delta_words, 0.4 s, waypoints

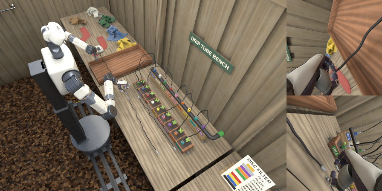R -173 1330 1067, 32 88 -35, 80 -5 60, 11, tips 17 29 106, 18 66 108, 6 43 74, -10 40 66, -22 39 60. L -478 1281 1536, -32 79 52, -85 0 -53, 1, tips 19 -35 106, 20 -57 108, 6 -45 62, -10 -43 56, -22 -42 50. Base. Camera 2204, -1 80 60, 100 1 0

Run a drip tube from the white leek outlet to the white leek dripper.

R right 2 down 34 ccw 3 open 1t500499500m500500500r500500500l500500500 L right 0 close 1t501488494i501513491m500500500r500500500l500500500 B500500500
